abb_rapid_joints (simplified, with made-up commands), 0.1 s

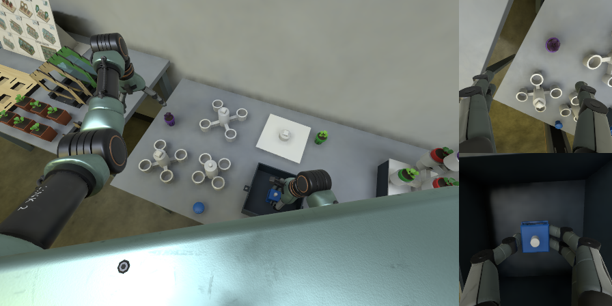R joints -29 8 116 20 -78 31, 286 -214 742, 13 22 -97, 87 -49 0, 38, tips 0 -28 145, 12 27 146, -12 27 146. L joints 51 0 47 0 -98 90, 657 237 911, 0 0 -100, 0 -100 0, 126, tips 0 75 145, 12 -74 147, -12 -74 147. Torso joints 759. Base. Head -9 63. Camera 115 -10 1500, 45 -7 -89, -15 -99 0
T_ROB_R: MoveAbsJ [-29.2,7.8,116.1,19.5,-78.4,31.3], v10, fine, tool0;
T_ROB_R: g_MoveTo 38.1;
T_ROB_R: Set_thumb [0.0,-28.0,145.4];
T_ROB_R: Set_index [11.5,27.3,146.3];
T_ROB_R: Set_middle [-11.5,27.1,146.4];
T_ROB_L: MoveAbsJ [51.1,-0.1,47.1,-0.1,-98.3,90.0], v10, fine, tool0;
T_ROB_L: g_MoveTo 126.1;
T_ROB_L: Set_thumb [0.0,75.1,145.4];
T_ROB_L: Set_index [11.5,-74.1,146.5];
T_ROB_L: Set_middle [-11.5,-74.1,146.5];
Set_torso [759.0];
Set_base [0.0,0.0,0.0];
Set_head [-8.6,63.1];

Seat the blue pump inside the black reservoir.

T_ROB_R: MoveAbsJ [-29.3,9.2,120.3,20.3,-82.1,33.3], v200, fine, tool0;
T_ROB_R: g_MoveTo 42.3;
T_ROB_R: Set_thumb [0.0,-31.0,145.4];
T_ROB_R: Set_index [11.5,30.3,146.3];
T_ROB_R: Set_middle [-11.5,30.1,146.4];
T_ROB_L: MoveAbsJ [51.0,-0.1,47.4,-0.1,-98.4,90.0], v20, fine, tool0;
Set_base [0.0,0.1,0.0];
